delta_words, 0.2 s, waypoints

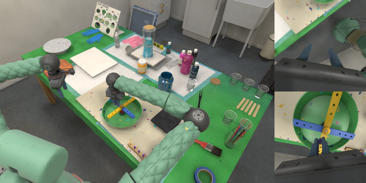R -139 901 761, 0 100 0, 95 0 -30, 11. L -432 744 719, 1 100 0, 0 0 -100, 57. Base. Camera 1061, 0 72 69, 100 0 0

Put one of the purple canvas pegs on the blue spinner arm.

R left 17 up 10 away 39 cw 3 close 11 L right 0 B500500500
